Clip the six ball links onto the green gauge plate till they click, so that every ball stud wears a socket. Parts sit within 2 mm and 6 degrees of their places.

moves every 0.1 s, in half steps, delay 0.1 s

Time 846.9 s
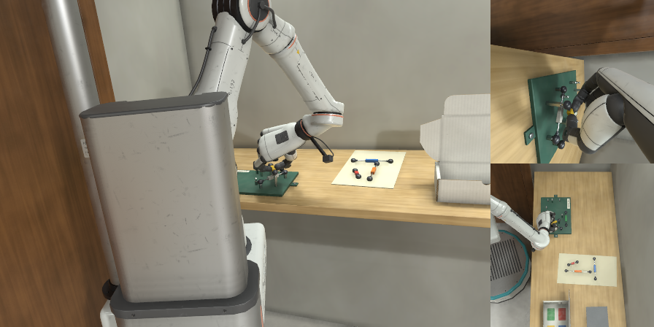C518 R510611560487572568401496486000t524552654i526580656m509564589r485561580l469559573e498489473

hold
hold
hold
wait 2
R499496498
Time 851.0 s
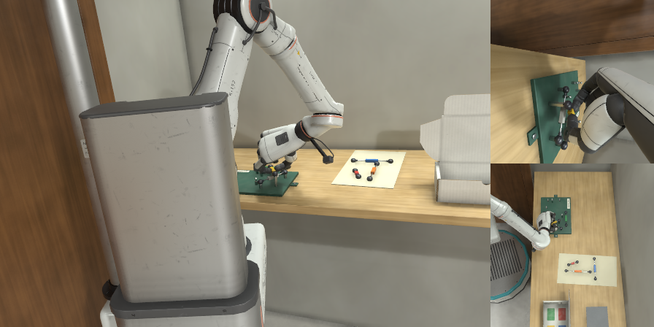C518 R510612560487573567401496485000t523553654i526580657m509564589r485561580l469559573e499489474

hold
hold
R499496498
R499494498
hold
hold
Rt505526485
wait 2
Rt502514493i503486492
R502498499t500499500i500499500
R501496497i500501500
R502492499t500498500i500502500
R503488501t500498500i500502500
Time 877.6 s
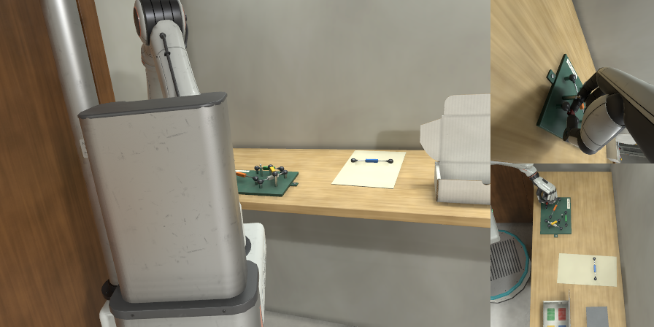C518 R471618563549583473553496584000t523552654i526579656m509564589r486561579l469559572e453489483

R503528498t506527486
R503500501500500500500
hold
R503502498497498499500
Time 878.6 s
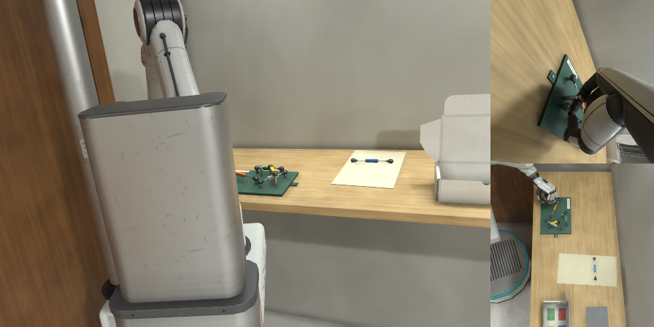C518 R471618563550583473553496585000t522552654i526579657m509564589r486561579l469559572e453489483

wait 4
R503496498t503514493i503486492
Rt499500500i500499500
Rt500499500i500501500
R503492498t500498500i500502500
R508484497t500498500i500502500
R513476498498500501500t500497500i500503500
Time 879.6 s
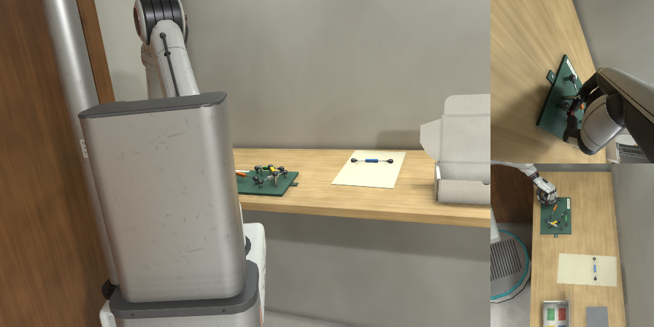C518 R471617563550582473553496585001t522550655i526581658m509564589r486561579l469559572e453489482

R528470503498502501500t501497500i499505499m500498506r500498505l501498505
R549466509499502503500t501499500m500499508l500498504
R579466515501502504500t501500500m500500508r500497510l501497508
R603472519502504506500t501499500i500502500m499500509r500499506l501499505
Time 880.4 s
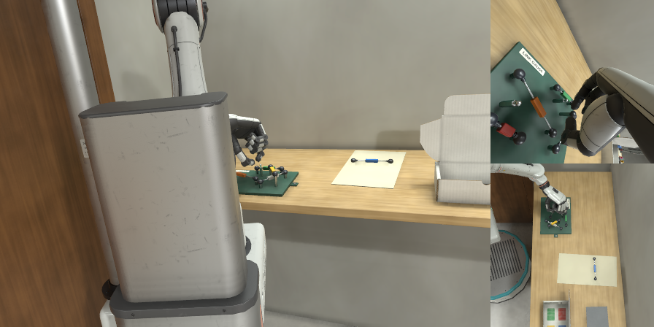C518 R501607569543586472556499583008t524546654i525588657m509563601r486558590l469556581e466485476

R620498522m500500503r500499502l501500502
R620500522502498499500m500500502l501500502
R621502524501496497500m500500501r500499501
R620506522501494497500l500499501
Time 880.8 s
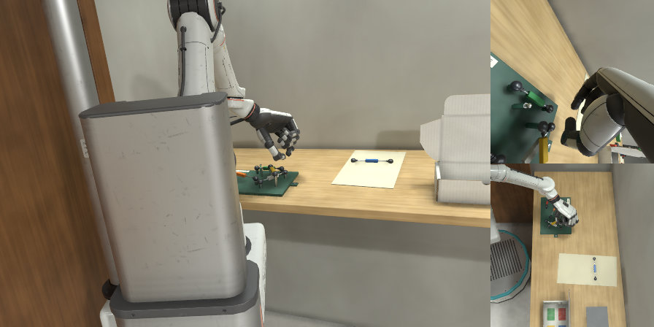C518 R528607574542586472555500583008t524545654i525588657m509562605r486557593l470556583e474486480

R621506521501494497500
R620508522502494496500
R618510523502492496500
R618512523501490494500
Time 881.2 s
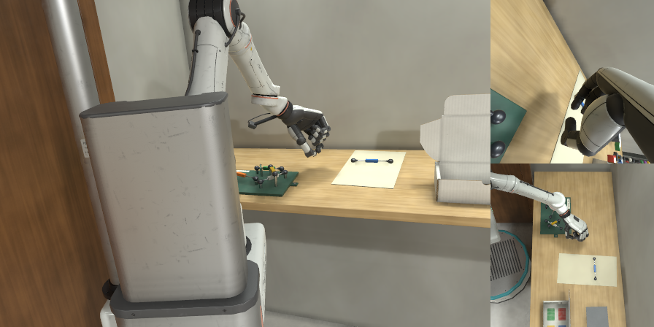C518 R554608579543586472552501585008t524545654i525588657m509562605r486557594l469555584e484491486

R617514521501488494500
R617518521501488494500
R617520521501488494500
R611524523502488492500
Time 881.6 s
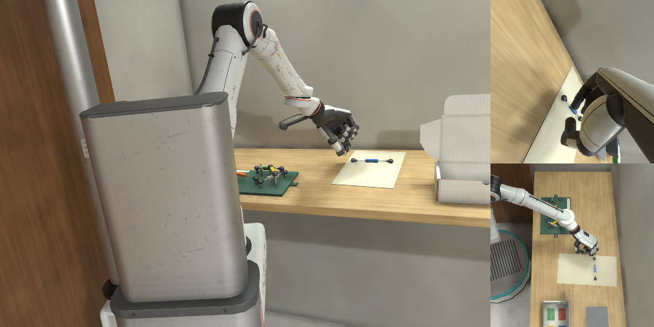C518 R580612584547585475546501589008t524545654i525588657m509562605r486557594l469555584e496498493

R591526519503488491500
R564524513504490492500
R535516506
R514510503
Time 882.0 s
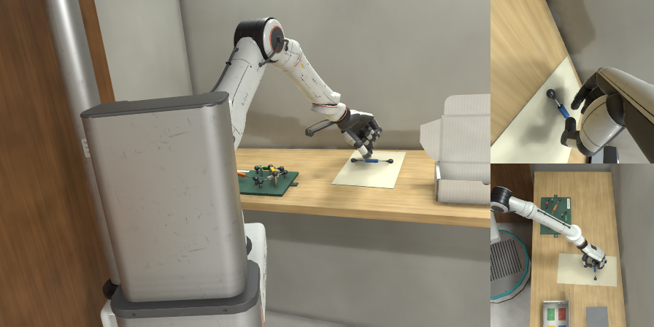C518 R601618588552583479539499592008t524545654i525588657m509562605r486557594l469555584e507507497

R502502503
hold
hold
hold
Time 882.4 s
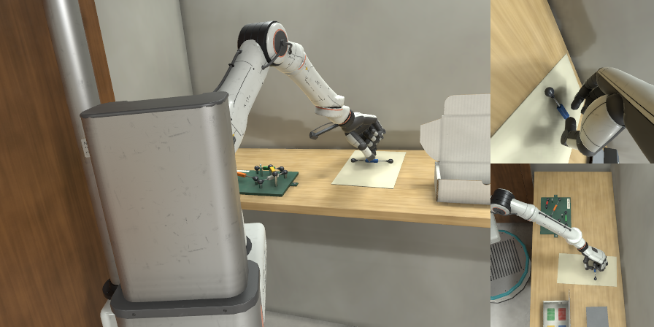C518 R603620589553582480538498592008t524545654i525588657m509562605r486557594l469555584e509509498

hold
hold
R494498499
hold
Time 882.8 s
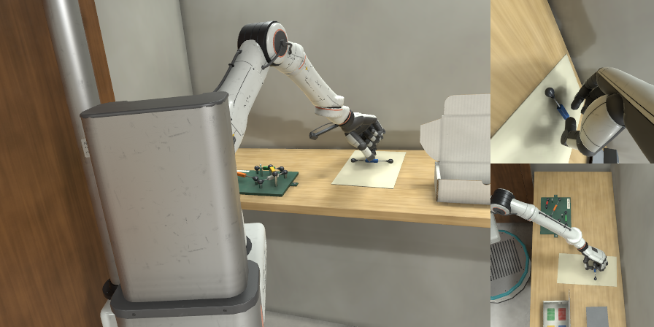C518 R603620589553582480538498592008t524545654i525588657m509562605r486557594l469555584e508509498

hold
hold
R497500499
R496504501
R496506501503498501500
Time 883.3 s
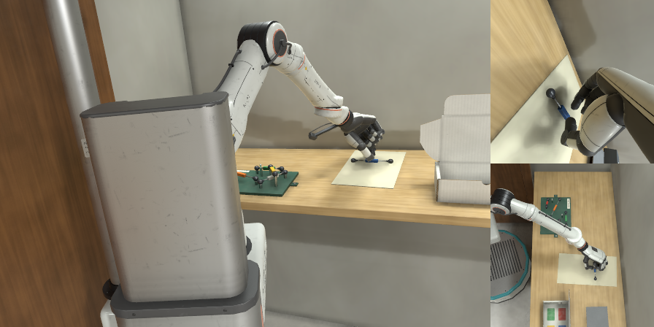C518 R602620589553582480538498592008t524545654i525588657m509562605r486557594l469555584e508509498

R499506498
R501506497500500500500
R499506498
R497506499
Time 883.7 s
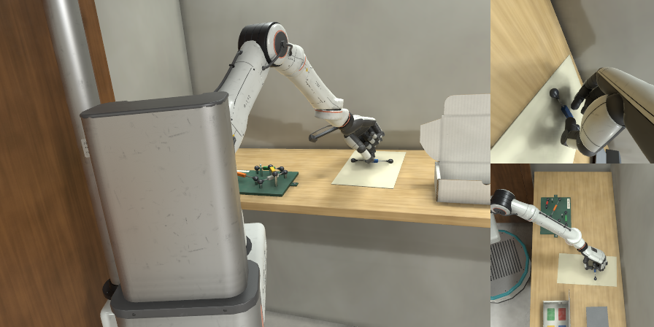C518 R602622589553583481538497593008t524545654i525588657m509562605r486557594l469555584e509509499

R497506499
R499508498
R499506498
R499498498t500505500i500495500
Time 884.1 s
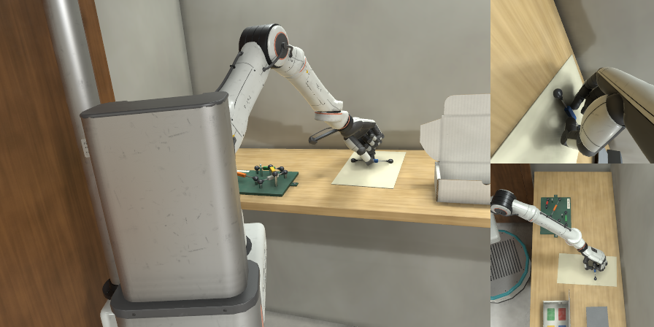C518 R602624589553583481538497593008t524545654i525588656m509562605r486557594l469555584e509510499

hold
Ri500495500
Rt501503500i501495500
Ri501495500
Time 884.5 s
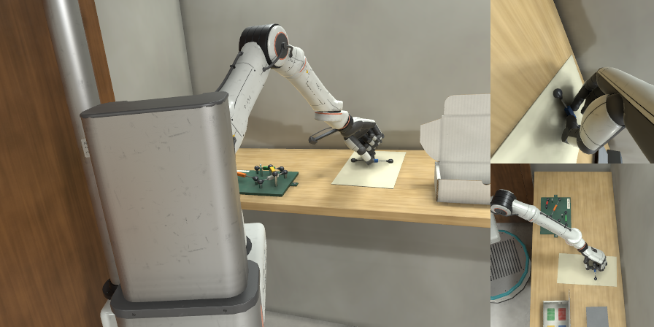C518 R602624590553583481538497593001t524550654i525584657m509562605r486557594l469555584e509510499

Rt500503501i501494500
Rt500500499i500497498
R499500496t500505497i501493496m500500497r500501497l501501498
R499498496t501510494i502489493m500499495r500500496l501501496
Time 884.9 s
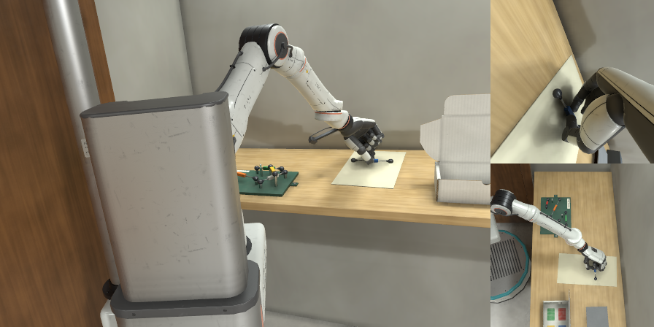C518 R602624590553583481538497593000t524551655i526581657m509562605r486557594l469555584e509510499

Rt501509496i501492496r500500496
Rt501504498i501496498m500500495r500500496l501501496
Rm500500495r500500496l501501497
Rr500501496l501501497
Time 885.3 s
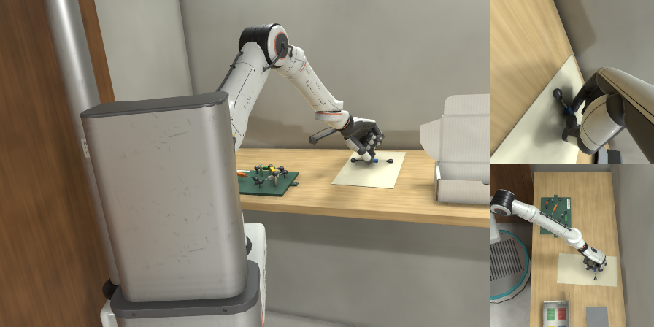C518 R602624589553583481538497593000t525551654i526580656m509561599r486557588l470557579e509510499

Rm500500496r500501496l500501497
Rm500500496r500501496l500501497
R496494498t500506498i500495498m500500496r499501496l500501497
R491486497m500501496r499501496l500501497
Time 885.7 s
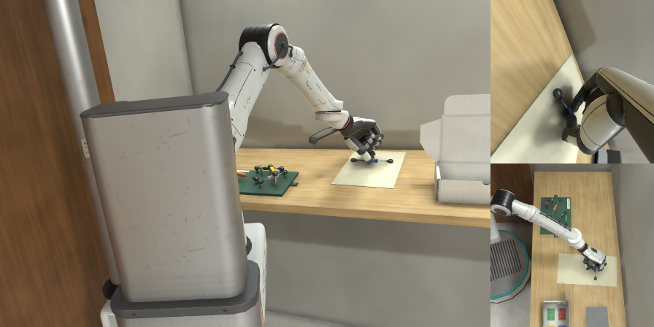C518 R602624589553583481538497593000t525551654i526580656m509561594r486558584l470558576e509510499

R473478496500498500500
R445470493498496501500i501495498m500502498r500502498
R415468487497494502500
R391468483497492502500t501506498i501494497r500502499l500500499
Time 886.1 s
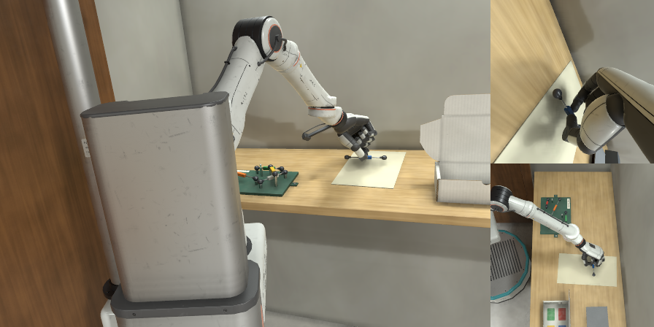C518 R594619588553583482536498593000t524552654i526580657m509563590r486560580l469559573e505506497

R378474482498490501500t501507497i501493496
R374478482498490501500t502509497i502491496
R374482480497490502500t502510496i502490495
R371484479497488502500t501511495i502489494
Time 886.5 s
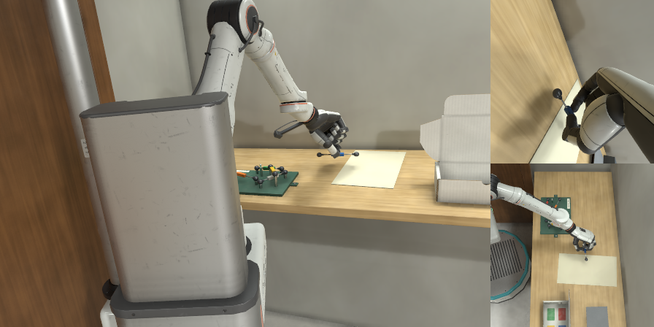C518 R568613586555583486528498596000t525552654i526580657m509563589r486561579l469559572e493495489

R371484479498486501500t501512494i502488493
R374486480498484501500
R374490480497484502500
R375492481498484501500
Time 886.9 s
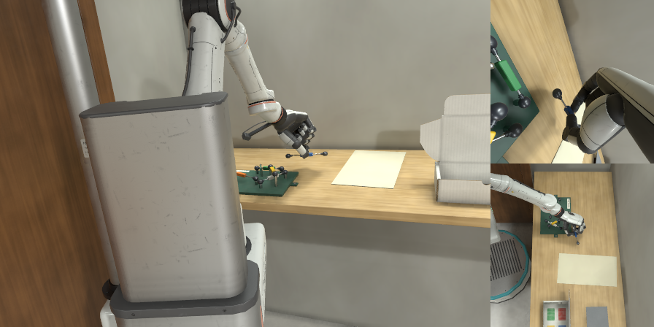C518 R540609582556582492517498599000t524552654i526580657m509563589r486561579l469559572e481487479

R375492481498482501500
R373492481499480503500
R373494481501478502500
R374498480501478502500
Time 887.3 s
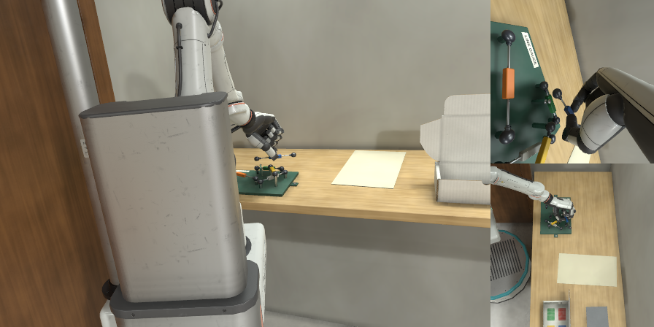C518 R516607579557582499504498600000t524552654i526580657m509563589r486561579l469559572e473483470

R385502482499480503500
R404506484498482501500
R433510489499486503500
R465510494
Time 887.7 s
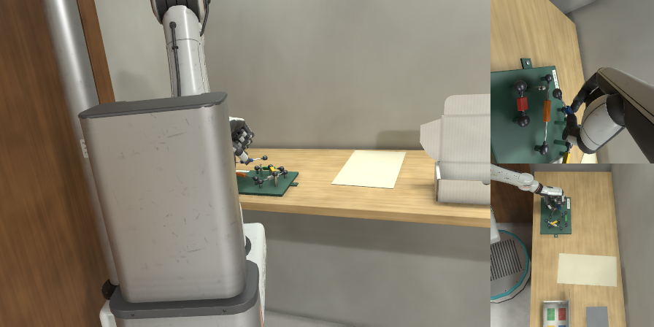C518 R489607576557581510488497599000t524552654i526580657m509563589r486561579l469559572e468481463

R489508498
Rt502511495i502489495m500501499
Rt501507497i501493497r499501499
Rt501505498i501495498
